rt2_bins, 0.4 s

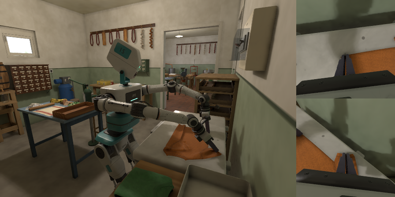R 747 -21 869, 53 38 -76, 59 -81 1, 4. L 677 217 867, 19 1 -98, 6 -100 0, 5. Base. Camera 764 -909 1388, -46 85 -24, 88 48 -1

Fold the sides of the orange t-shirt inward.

0 128 128 128 128 130 128 255 128 128 128 128 128 128 241 128 128 128
